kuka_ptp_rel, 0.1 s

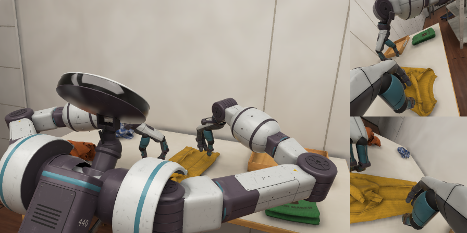R joints 127 48 -76 106 84 -67 9, 784 -102 917, 4 -4 -100, 66 75 0, 34, tips 21 31 153, 30 85 155, 6 85 154. L joints 127 56 -76 130 83 -66 24, 608 75 905, 0 0 -100, -61 79 0, 34, tips 21 -31 153, 30 -85 155, 6 -86 154. Torso joints 233. Base. Camera -501 -500 1487, 88 38 -30, 40 -91 3

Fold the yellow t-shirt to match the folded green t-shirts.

R: PTP_REL {A1 0.41, A2 0.93, A3 -0.37, A4 3.04, A5 -1.62, A6 -0.63, A7 4.99}
R: GRIP(34.2)
L: PTP_REL {A1 0.33, A2 0.31, A3 -0.14, A4 1.13, A5 -1.56, A6 -0.86, A7 3.38}
L: GRIP(33.9)
